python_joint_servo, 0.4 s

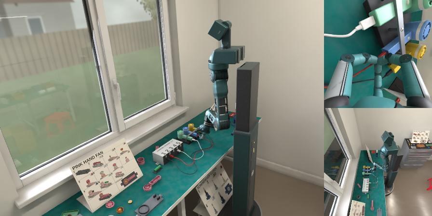R joints 49 -18 107 22 -99 7, 302 -133 805, 53 -21 -82, 35 -82 44, 0, tips 0 -9 137, 5 3 135, -9 5 137. Torso joints 764. Base. Camera -493 1473 1803, 55 -75 -37, -83 -55 -10
arm.servo_j([0.849, -0.310, 1.873, 0.392, -1.722, 0.115])
arm.gripper.move(0.000)
arm.move_thumb(0.000, -0.009, 0.137)
arm.move_index(0.005, 0.003, 0.135)
arm.move_middle(-0.009, 0.005, 0.137)
torso.move(0.764)
base.move(0.000, 0.000, 0.000)

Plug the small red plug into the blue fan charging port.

arm.servo_j([0.806, -0.279, 1.849, 0.398, -1.709, 0.152])
arm.gripper.move(0.010)
arm.move_thumb(0.000, 0.009, 0.122)
arm.move_index(-0.014, -0.008, 0.116)
arm.move_middle(0.014, -0.008, 0.114)
